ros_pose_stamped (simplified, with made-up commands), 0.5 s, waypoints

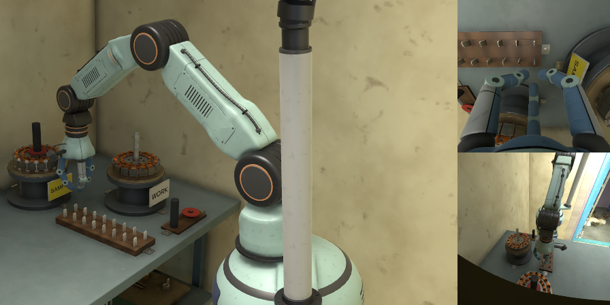R 494 -296 95, 0 0 -100, 54 -84 -1, 18, tips 0 -17 146, 15 8 147, -15 8 147. Base. Camera 6 1157 806, 5 -93 -37, -99 -8 7
pose: {position: {x: 0.4940, y: -0.2959, z: 0.0947}, orientation: {x: -0.959, y: -0.283, z: 0.002, w: 0.003}}
gripper: {position: 0.0183}
thumb: {thumb_x: 0.0000, thumb_y: -0.0173, thumb_z: 0.1465}
index: {index_x: 0.0148, index_y: 0.0085, index_z: 0.1469}
middle: {middle_x: -0.0148, middle_y: 0.0085, middle_z: 0.1469}
base: {forward: 0.0000, left: 0.0000, turn_left: 0.000}

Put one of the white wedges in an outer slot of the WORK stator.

pose: {position: {x: 0.4963, y: -0.2917, z: 0.0384}, orientation: {x: -0.958, y: -0.288, z: 0.001, w: 0.002}}
gripper: {position: 0.0185}
thumb: {thumb_x: 0.0000, thumb_y: -0.0177, thumb_z: 0.1467}
index: {index_x: 0.0148, index_y: 0.0088, index_z: 0.1472}
middle: {middle_x: -0.0148, middle_y: 0.0088, middle_z: 0.1472}
